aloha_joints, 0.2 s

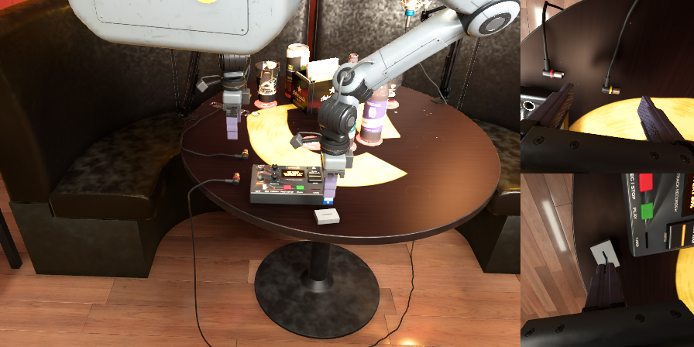R joints 62 44 -125 112 -42 -37 -134, 235 -227 845, 0 -1 -100, 98 21 0, 1. L joints 69 15 -113 77 -58 -14 74, 438 80 875, 0 0 -100, 98 20 0, 94. Torso joints 760. Camera -668 -276 1510, 80 20 -57, 25 -97 1
[1.204, 0.259, -1.964, 1.344, -1.019, -0.237, 1.288, 1.00, 1.078, 0.769, -2.186, 1.952, -0.736, -0.652, -2.343, 0.01, 0.760]

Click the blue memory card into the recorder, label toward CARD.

[1.204, 0.259, -1.964, 1.344, -1.020, -0.237, 1.288, 1.00, 1.030, 0.776, -2.084, 1.940, -0.830, -0.658, -1.968, 0.00, 0.760]
